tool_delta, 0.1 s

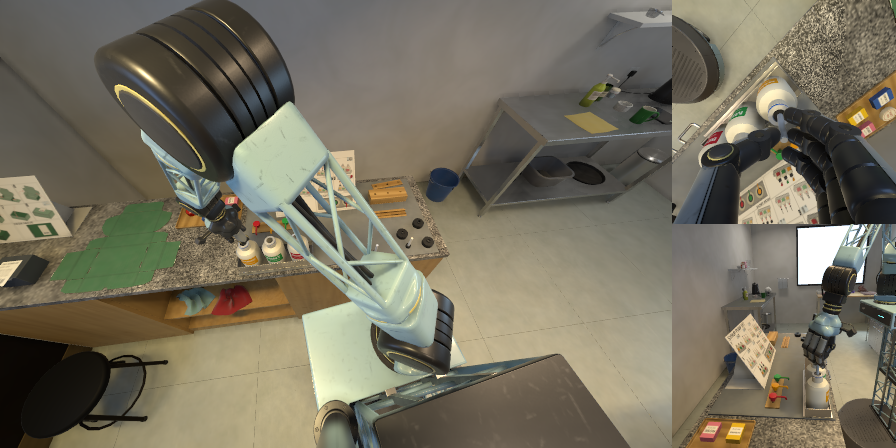R -371 715 459, -3 98 20, -78 -15 61, 7, tips 0 -16 175, 30 8 177, 0 14 178, -30 8 177. Base. Camera 940, 0 81 58, 100 0 0

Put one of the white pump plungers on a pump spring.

R501499506500500500493t500503499i500500500m500493497r500500500 B500500500
